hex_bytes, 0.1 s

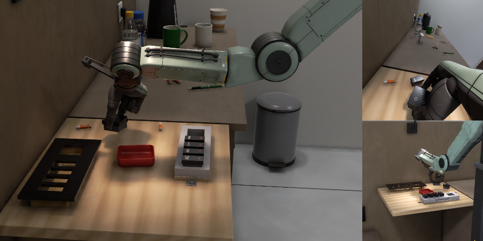R -171 552 1264, -32 94 11, 33 0 94, 28, tips 20 24 148, 19 89 150, 8 53 77, -13 50 69. Base. Camera 625, 1 40 91, 100 -2 0

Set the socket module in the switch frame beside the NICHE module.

7CA81678883F805760E3C800800800800800800800800800800800800800800800
